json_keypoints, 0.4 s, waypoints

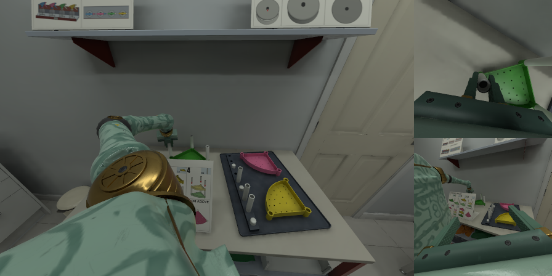R 343 -162 383, 1 100 -7, 99 0 17, 110. L 153 828 143, 5 34 -94, 98 -19 -2, 22. Base. Head 66 32. Camera 74 82 640, 35 77 -53, 91 -41 0
{"right": {"points": [341.9, -281.6, 391.3, 279.3, -161.8, 372.2, 407.5, -162.0, 393.7]}, "left": {"points": [146.7, 787.2, 255.9, 173.2, 824.0, 142.8, 131.9, 832.1, 143.6]}, "base": [0.0, 0.0, 0.000], "head": [1.146, 0.558]}

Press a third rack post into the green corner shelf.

{"right": {"points": [342.0, -281.5, 391.6, 279.4, -161.7, 372.4, 407.6, -161.9, 394.0]}, "left": {"points": [146.9, 787.5, 235.1, 168.6, 825.3, 122.2, 137.2, 831.6, 122.8]}, "base": [-0.1, 0.3, -0.001], "head": [1.143, 0.559]}
